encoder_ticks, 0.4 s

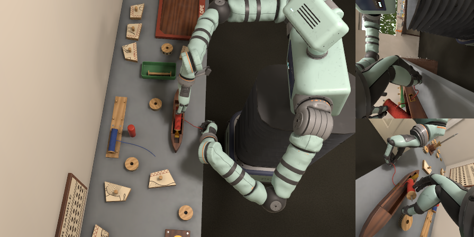R joints 100 22 -64 79 103 -81 7, 539 120 106, 20 -17 -96, 3 99 -17, 55, tips 13 6 105, 18 74 105, 3 73 105. L joints 24 49 -4 118 125 -93 -63, 440 189 23, 42 -37 -83, 48 87 -15, 0, tips 12 -33 105, 19 -39 104, 3 -43 104. Torso joints 142. Base. Camera 550 690 1213, 0 -41 -91, -100 -7 4
3180,2301,1323,2949,3217,1123,2124,55,13,6,105,18,74,105,3,73,105,2322,2606,2007,3396,3472,990,1327,0,12,-33,105,19,-39,104,3,-43,104,142,0,0,2048

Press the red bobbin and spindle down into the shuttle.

3126,2334,1313,2992,3180,1149,2109,55,13,5,105,18,74,105,3,73,105,2265,2623,2050,3428,3507,976,1310,0,13,-41,103,18,-36,103,3,-43,105,142,0,0,2048
